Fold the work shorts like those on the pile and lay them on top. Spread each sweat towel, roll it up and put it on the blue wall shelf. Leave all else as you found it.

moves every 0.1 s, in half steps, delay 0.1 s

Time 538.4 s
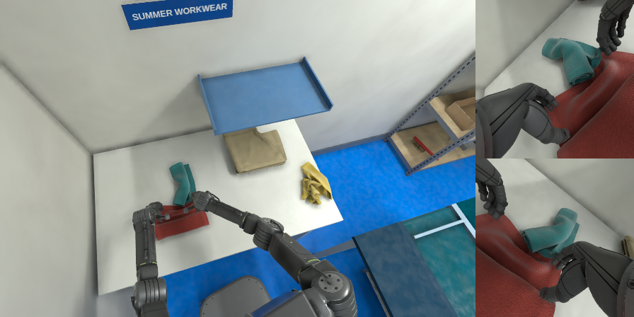C562 R464793338493597476467520592043t512511605i518567605m503567605r490567602l477569592e538724291 L424793326510598481518480404042t513488605i518433605m503433605r490433602l477431592e443722243

hold
R502498500
L502498498
hold
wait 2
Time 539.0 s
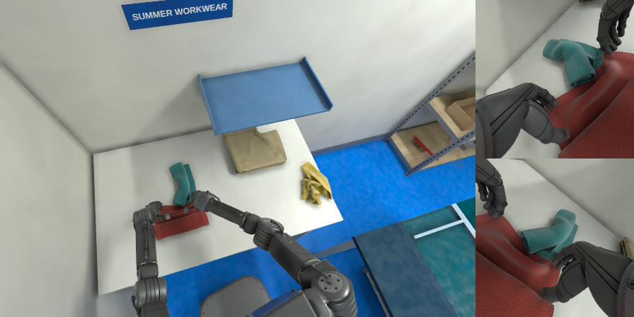C562 R464793339493597477467519592043t512511605i518567605m503567605r490567602l477569592e538724291 L424793327510598482518481404042t513488605i518434605m503433605r490433602l477431592e443722244

hold
hold
R502498496
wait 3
R504486496504498498500t500498500i500502500m500503500r500503500l500503500 L502492496502500500500
R504472494508494497500t500492500i500508500m500509500r500509500l501505500 L501484492504500502500
R503452488516488495500t500487500i500513500m500514500r500514500l501509498 L499474488506500504500
R505440484520484493500t500483500i500513501m500516500r500516500l500511496 L499466486508500503500
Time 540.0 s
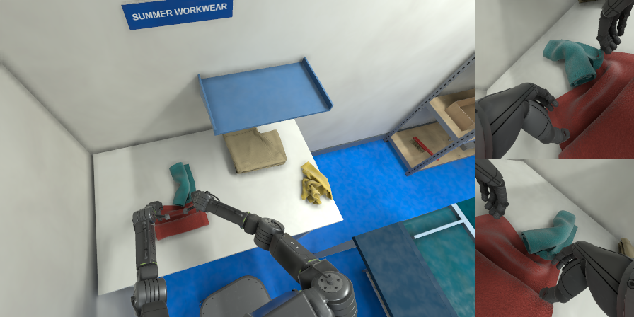C562 R464790338495598480465517592053t512507605i518572605m503572606r490573602l477574592e541725291 L424791326510598483518482403042t513488605i518434605m503433605r490433602l477431592e442724241

R505444482521478490500t500487499i500512500m500512500l499511495 L499464484508500503500
R505454480520472493500i500507499r500507500l499507497 L497462484508500505500
R505466480518466493500l499505498e529496516 L495464482508500505500
R507474481514462495500 L495464480508502505500
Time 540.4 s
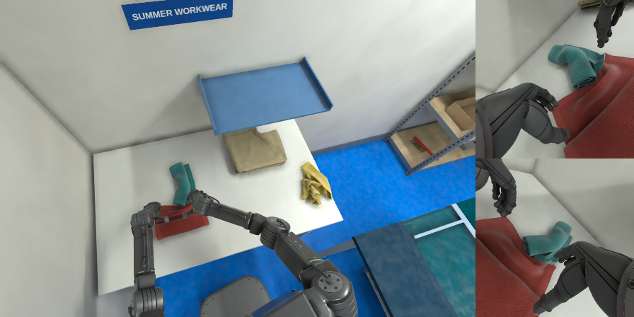C562 R465782336501600491454508588081t512492604i518586605m503587606r489587603l477584588e547726293 L423786324507599488519487403042t513488605i518434605m503433605r490433602l477431592e440728234

R507478481512460495500l500502499 L493464480510502505500
R507480481512460495500 L490466479510500505500
R507482481512460495500 L488468479510500505500
R507484481512460495500 L486468477512500503500
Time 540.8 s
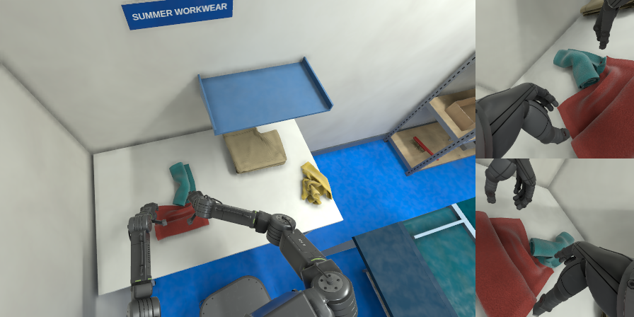C562 R465778333505600500435503576081t512491604i518587605m503587606r489588603l476586587e552725296 L421780322504600494519493402042t513488605i518434605m503433605r490433602l477431592e437731227

R505486480512460495500 L484470477512500503500
R507488479512460495500 L484472477510500503500
R507488479512460495500 L482474477510500503500
R507490481512462495500 L480474475510500505500
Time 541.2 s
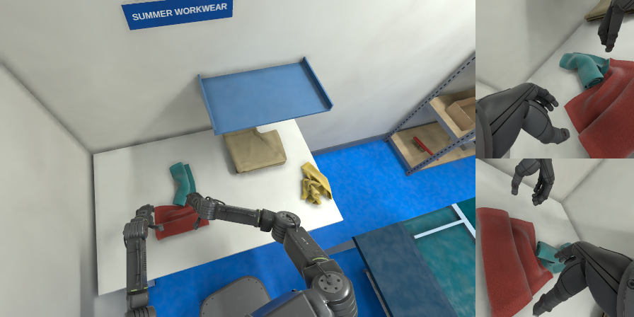C562 R466776330507599508419501559081t512491604i518587605m503587606r489588603l476587587e556724298 L418775318502600500519500402042t513488605i518434605m503433605r490433602l477431592e435732221

R507492481510462495500 L480476475510500505500
R507494481510462495500 L480478475510500503500
R507496481510466495500 L482482479508500503500
R505498486508474497500 L485486483
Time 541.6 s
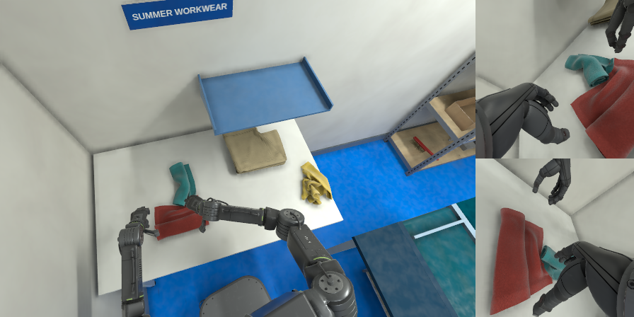C562 R467775328507598516408500540081t512491604i518587605m503587606r489588603l476587587e560722299 L415772315499600506519506402042t513488605i518434605m503433605r490433602l477431592e432733215

L491492489504500502500
R502498496502492500500
hold
hold
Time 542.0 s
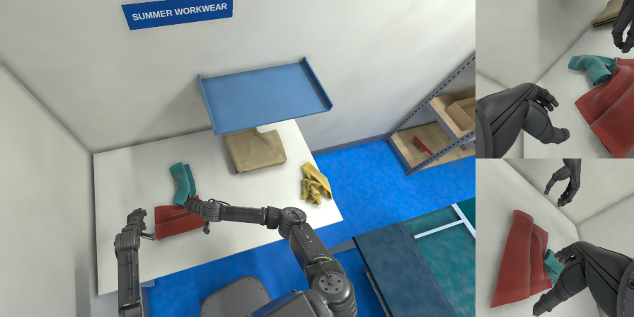C562 R467775327506598520405500532081t512491604i518587605m503587606r489588603l476587587e560722300 L413771313498600508519509402042t513488605i518434605m503433605r490433602l477431592e432733213

hold
hold
B505499500
B513497501
B523495502
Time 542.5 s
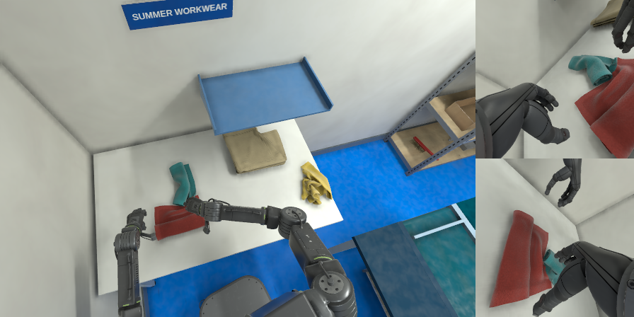C562 R467774327506598520405500531081t512491604i518587605m503587606r489588603l476587587e560722303 L413770314498600509519509402042t513488605i518434605m503433605r490433602l477431592e431733216

B532493502
B539491502
B545490503
B549489503
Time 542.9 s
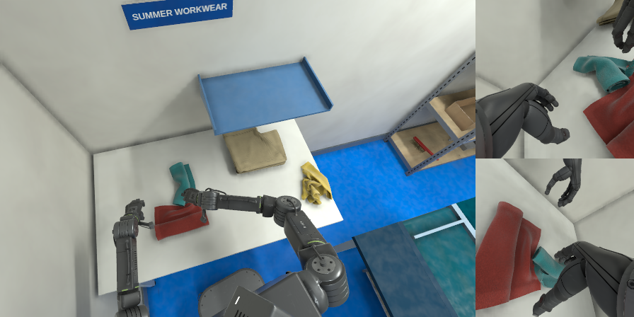C562 R462775342507598520405500531081t512491604i518587605m503587606r489588603l476587587e554722319 L408771329498600508519509402042t513488605i518434605m503433605r490433602l477431592e427733232

B551488503
B551488503
R504498498 B549489503
B545490503
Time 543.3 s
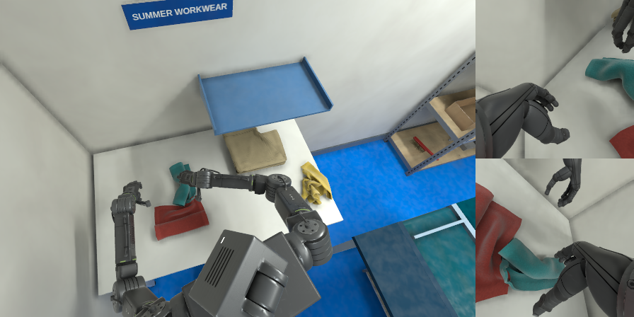C562 R455775364506598520405500530081t512491604i518587605m503587606r489588603l476587587e548722342 L401771350498600508520509402042t513488605i518434605m503433605r490433602l477431592e421733253

L502496496 B541491503
B534493503
B526494502
B517496501
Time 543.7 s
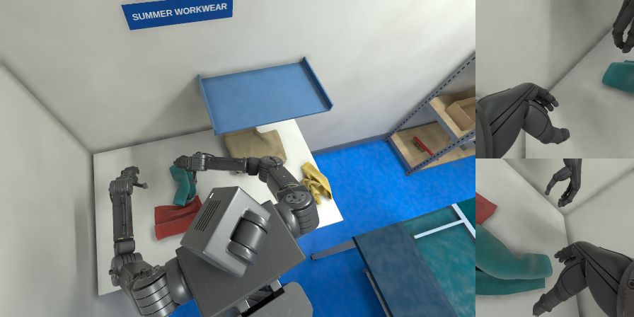C562 R449775380506598520404500529081t512491604i518587605m503587606r489588603l476587587e543722357 L395771366498600508521508403042t513488605i518434605m503433605r490433602l477431592e417733267

B508498500
hold
hold
hold
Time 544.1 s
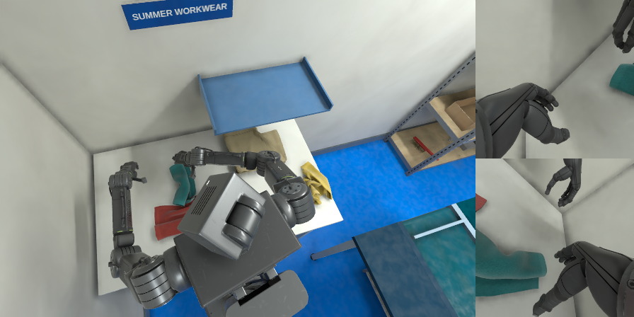C562 R449775383506598520404500529081t512491604i518587605m503587606r489588603l476587587e543722359 L395770368498600508521509403042t513488605i518434605m503433605r490433602l477431592e416733268

hold
hold
hold
hold
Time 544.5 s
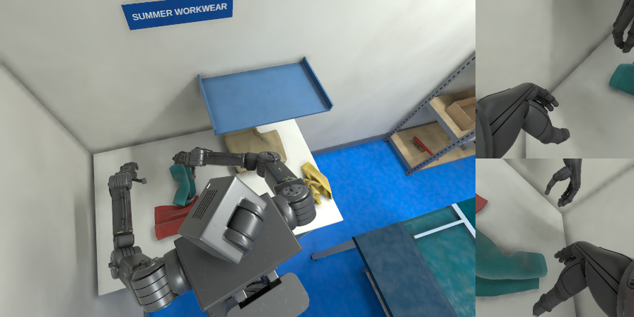C562 R449775383506598520404500529081t512491604i518587605m503587606r489588603l476587587e543722359 L395771368498600508521509403042t513488605i518434605m503433605r490433602l477431592e416733269

hold
hold
hold
hold
